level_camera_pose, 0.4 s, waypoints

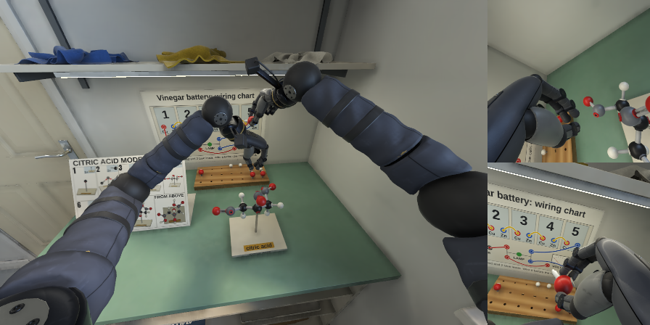R 31 171 523, -43 85 32, 11 -31 95, 23, tips 14 26 124, 24 64 125, 6 64 125, -10 43 56, -22 42 51. L 35 304 445, -2 99 13, -92 3 -39, 4, tips 15 -37 124, 23 -56 125, 6 -56 125, -10 -40 66, -22 -39 59. Base. Head 22 33. Camera 590, 0 55 84, 100 0 0
R508543381457585532511469595023t500500500i500500500m500500500r500500500l500500500 L509576361498599513408503461004t500500500i500500500m500500500r500500500l500500500 B500500500 E500500

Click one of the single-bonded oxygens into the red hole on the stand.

R514547379460580545507453588008t500509498i499498500m500495498 L509581358509595470417491445004r501500500 E499500
